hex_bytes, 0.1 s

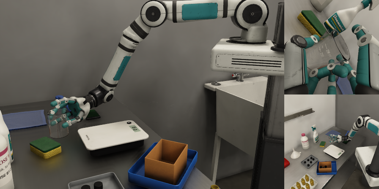R -330 411 964, -64 21 -74, -76 0 65, 56, tips 0 -60 148, 81 -27 147, 13 19 153, -13 20 153, 20 4 93. Camera 1364, 0 30 95, 100 0 0

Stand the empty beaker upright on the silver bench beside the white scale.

7F87F6805800800800BE3800800800800800800800800800800800800800800800
